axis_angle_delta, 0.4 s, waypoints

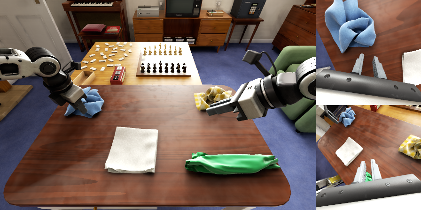R 394 -156 979, 34 57 -74, 77 -62 -13, 15. L 484 289 884, 15 -1 -99, -47 -88 -6, 26. Base. Head 0 46. Camera 121 0 1276, 70 0 -72, 0 -100 0

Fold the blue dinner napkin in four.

right position: 0.0 0.0 0.0
left position: 0.1 0.4 -1.4; rotation: 0.11 0.13 -0.99 17.1
base: 0.0 0.0 0.0
